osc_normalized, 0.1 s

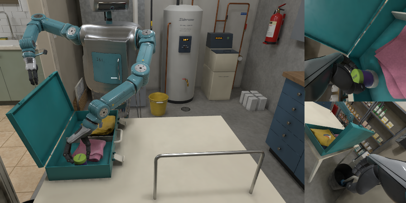R 333 -360 1043, 0 0 -100, 82 57 1, 34, tips 15 23 124, 21 71 125, 4 71 126. L 677 131 879, 29 20 -94, -58 82 0, 44, tips 14 -16 125, 21 -75 126, 4 -75 125. Base. Camera 1232 596 1477, -86 -23 -45, -27 96 1

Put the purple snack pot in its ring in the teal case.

[0.000, 0.000, 0.000, 0.000, 0.000, 0.000, 0.29, 0.000, 0.000, 0.000, 0.000, 0.000, 0.000, 0.000, 0.000, 0.000, 0.000, 0.000, 0.000, 0.000, 0.000, 0.000, 0.35, 0.000, 0.038, 0.000, 0.001, -0.026, 0.000, -0.001, -0.019, 0.000, 0.000, 0.000, 0.000]
